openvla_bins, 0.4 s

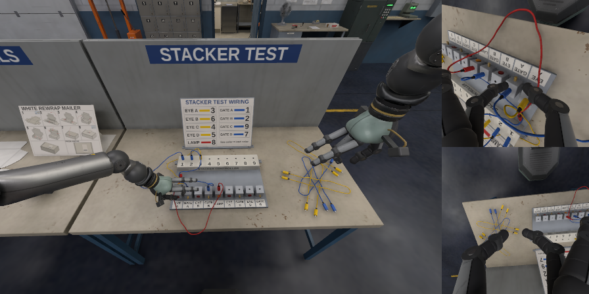R 345 33 468, 0 71 71, -100 0 0, 23, tips 0 -21 145, 23 103 129, 0 19 146, -23 103 129. L -189 216 765, 48 55 68, -85 48 21, 24, tips 0 22 145, 23 -102 129, 0 -20 147, -23 -103 129. Base. Head 0 45. Camera 792, 0 -70 -71

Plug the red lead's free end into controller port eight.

128 128 128 128 128 128 46 128 128 128 128 128 128 128 128 128 128 128 128 125 128 132 130 130 129 47 128 128 128 128 128 128 128 128 128 128 128 128 128 128 128 128 128
